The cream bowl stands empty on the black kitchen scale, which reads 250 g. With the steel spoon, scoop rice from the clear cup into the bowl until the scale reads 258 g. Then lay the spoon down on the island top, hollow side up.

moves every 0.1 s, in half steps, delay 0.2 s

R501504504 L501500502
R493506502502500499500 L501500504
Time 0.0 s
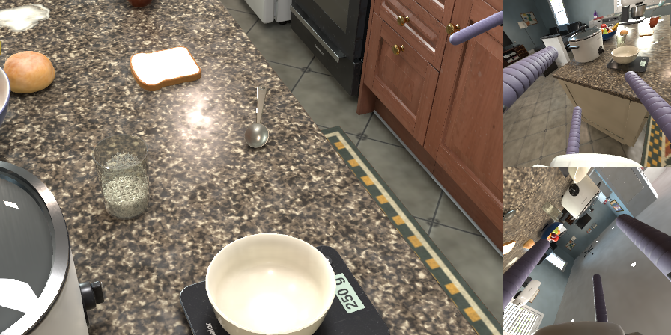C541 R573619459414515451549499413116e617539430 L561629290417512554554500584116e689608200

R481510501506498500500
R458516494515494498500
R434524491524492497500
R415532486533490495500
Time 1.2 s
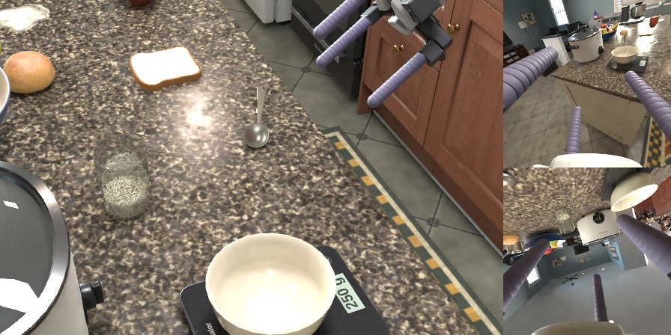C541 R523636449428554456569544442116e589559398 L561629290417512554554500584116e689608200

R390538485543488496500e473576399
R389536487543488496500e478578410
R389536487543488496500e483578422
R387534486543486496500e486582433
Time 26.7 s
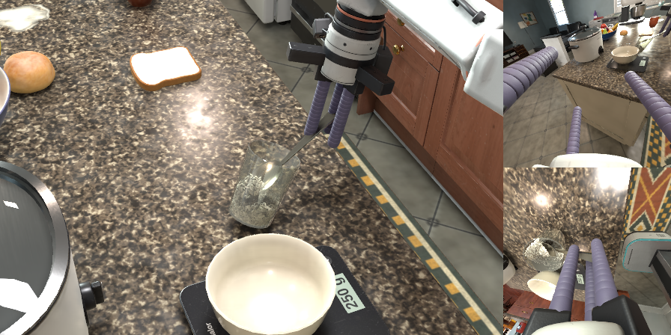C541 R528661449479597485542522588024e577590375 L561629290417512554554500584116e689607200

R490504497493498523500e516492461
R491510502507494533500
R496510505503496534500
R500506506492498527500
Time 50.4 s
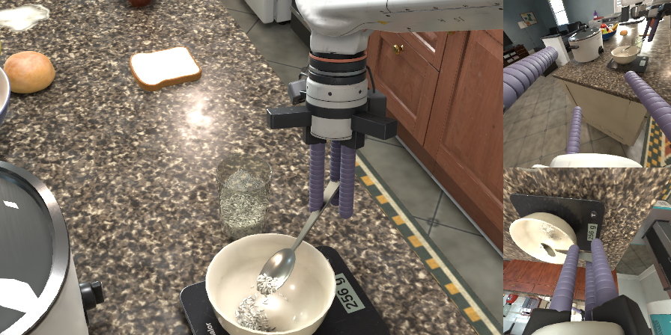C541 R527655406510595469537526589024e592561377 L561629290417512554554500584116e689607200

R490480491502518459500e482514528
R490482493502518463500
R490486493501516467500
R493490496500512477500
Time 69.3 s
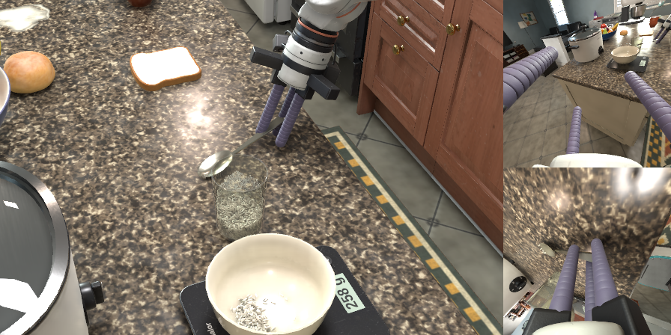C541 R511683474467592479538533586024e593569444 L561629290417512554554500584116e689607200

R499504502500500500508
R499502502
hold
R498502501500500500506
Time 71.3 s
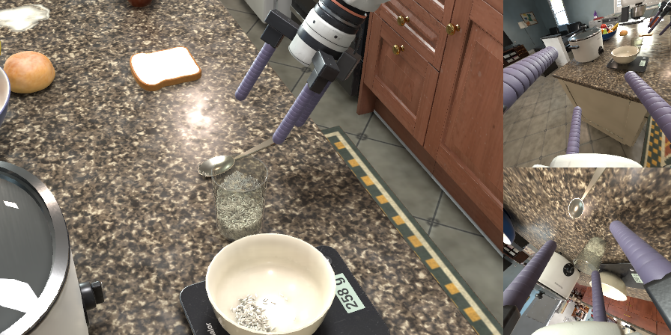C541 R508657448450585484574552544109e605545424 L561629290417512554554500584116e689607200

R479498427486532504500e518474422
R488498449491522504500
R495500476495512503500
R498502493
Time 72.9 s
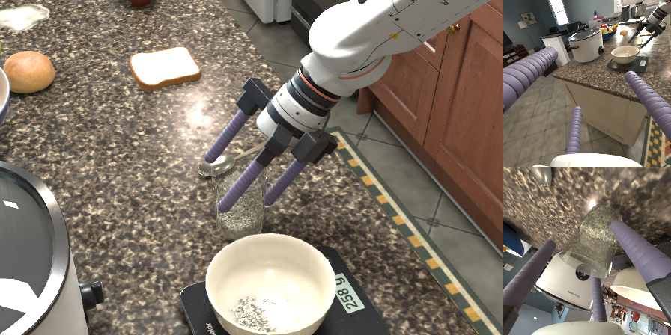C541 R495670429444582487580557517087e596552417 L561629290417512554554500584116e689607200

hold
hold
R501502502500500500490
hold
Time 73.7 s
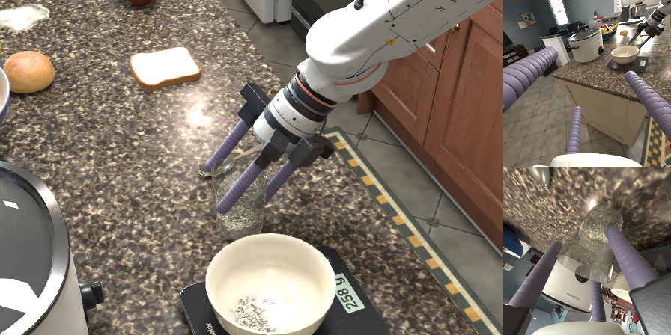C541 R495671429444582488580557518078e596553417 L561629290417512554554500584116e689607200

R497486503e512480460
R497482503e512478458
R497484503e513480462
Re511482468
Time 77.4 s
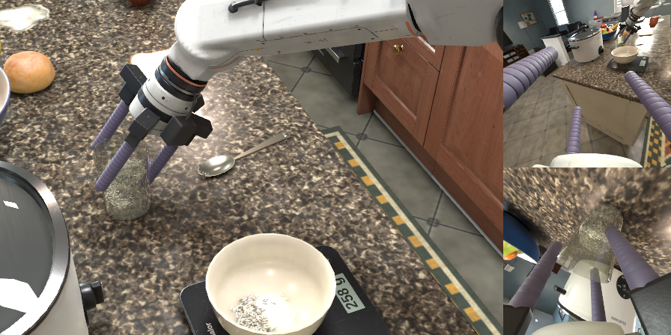C541 R454671439444582488580557518080e575588415 L561629290417512554554500584116e689607200

hold
R499502504
R503492505
R511480505498500499506
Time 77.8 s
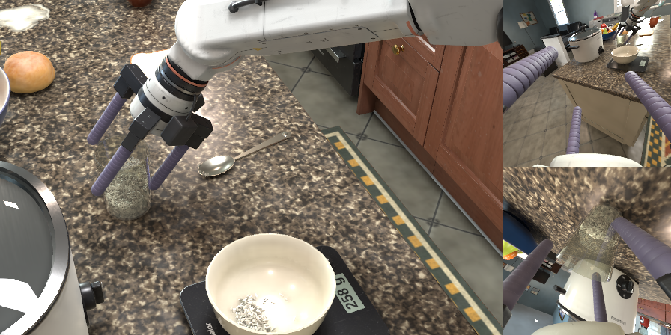C541 R455671439444582488580557518106e575588415 L561629290417512554554500584116e689607200

R523460507
R535446510499500502509
R547440509499500504500
R558442507498500506500e553394467
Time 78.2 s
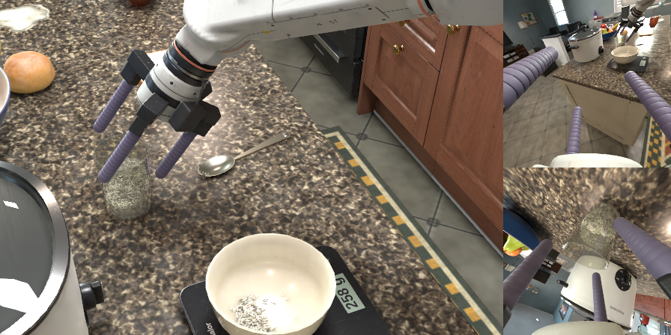C541 R459662440444582488580558517115e579578415 L561629290417512554554500584116e689607200

R567452507498500508500e562394472
R574462505497498510500e566402473
R580466502497498512500e569410462
R584464504497500512500e575412463
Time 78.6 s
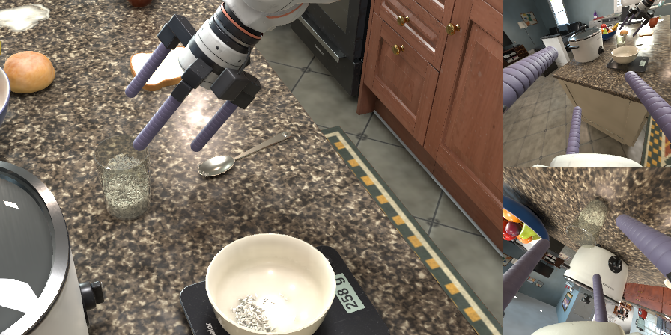C541 R472652441439578486576562516115e587563415 L561629290417512554554500584116e689607200

R576466503497500512500e577422479
R555476503498500508500e562442487
R532490505499500504500e542462483
hold
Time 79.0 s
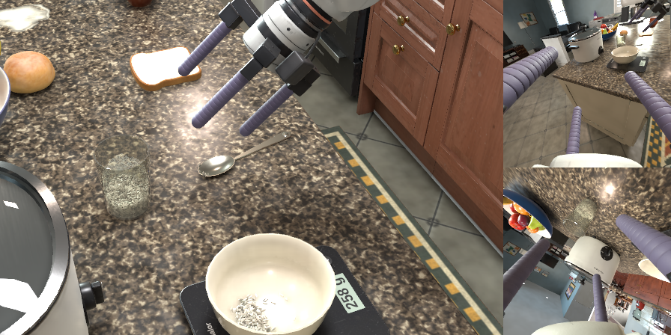C541 R490643441431571485570570515115e604545416 L561629290417512554555500584116e689607200

hold
hold
hold
hold
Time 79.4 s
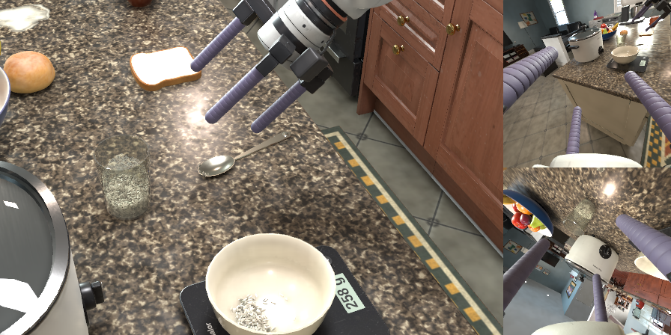C541 R491643441431571485569570515115e605544417 L561629290417512554554500584116e689607200

hold
R499502502
hold
hold
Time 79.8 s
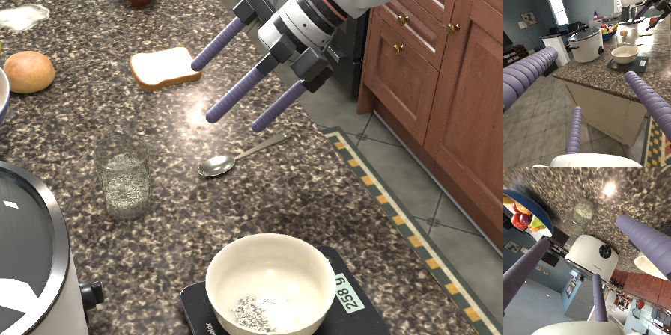C541 R491642441431571485569570515115e605544417 L561629290417512554554500584116e689607200

hold
hold
hold
hold
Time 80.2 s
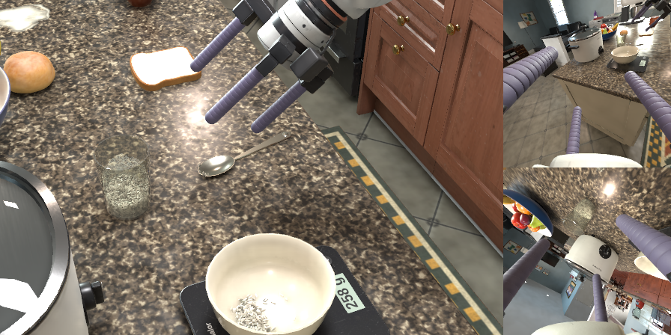C541 R491643441431571485569570515115e605544417 L561629290417512554554500584116e689607200

hold
hold
hold
hold
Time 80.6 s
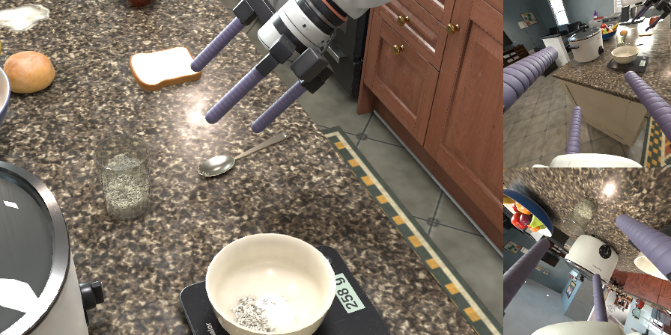C541 R491643441431571485569570515115e605544417 L561629290417512554554500584116e689607200

done
